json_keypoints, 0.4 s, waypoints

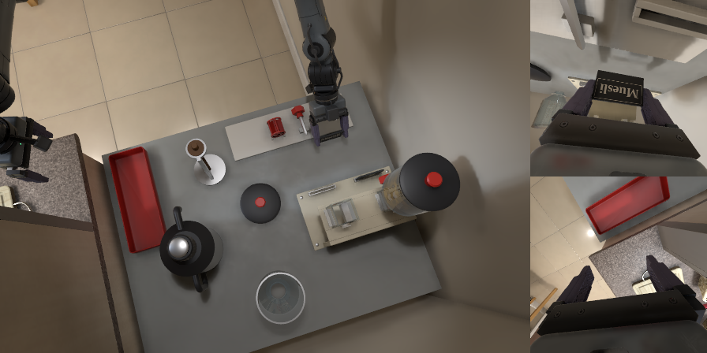R 462 -28 329, 1 1 -100, 93 36 1, 94. L 106 592 70, 54 40 -74, -60 80 0, 79. Base. Camera 502 518 1111, -20 -7 -98, -33 95 0
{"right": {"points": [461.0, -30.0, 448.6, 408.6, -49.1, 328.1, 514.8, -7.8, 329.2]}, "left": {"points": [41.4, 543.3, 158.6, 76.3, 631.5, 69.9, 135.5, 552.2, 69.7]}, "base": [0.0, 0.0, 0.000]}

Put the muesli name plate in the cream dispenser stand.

{"right": {"points": [461.1, -30.2, 448.6, 408.7, -49.2, 328.1, 514.9, -8.0, 329.2]}, "left": {"points": [139.0, 561.9, 156.7, 176.4, 646.3, 67.9, 230.1, 574.6, 67.6]}, "base": [-0.3, 0.0, 0.000]}
